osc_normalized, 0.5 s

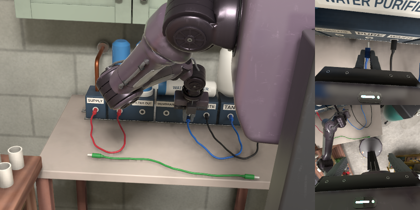R 374 44 588, 0 0 -100, 0 -100 0, 110. L 583 231 54, 42 5 -91, 12 -99 0, 13. Base. Camera -613 203 686, 89 10 -44, 14 -99 4

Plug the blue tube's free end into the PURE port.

[0.000, 0.000, 0.000, 0.000, 0.000, 0.000, -1.00, 0.068, 0.000, 0.002, -0.016, 0.027, -0.016, 1.00, 0.000, 0.000, 0.000]
